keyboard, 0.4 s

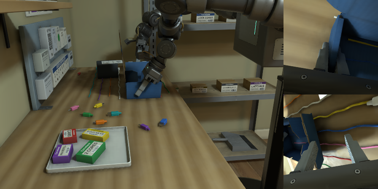R -29 302 1364, -19 76 -62, -9 62 78, 55. L -22 341 1004, -57 82 -5, -10 0 100, 10. Base. Camera 371, -1 33 94, 100 2 0

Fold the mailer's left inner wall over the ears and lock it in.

L> x1
